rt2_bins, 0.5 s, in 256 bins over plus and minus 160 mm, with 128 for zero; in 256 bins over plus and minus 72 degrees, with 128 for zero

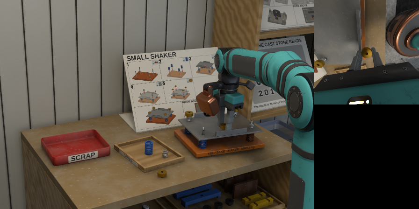R 559 -319 120, -1 -1 -100, -98 19 0, 29. Camera -315 905 762, 65 -67 -36, -71 -71 3

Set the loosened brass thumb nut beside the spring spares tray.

0 135 207 71 128 128 73 252
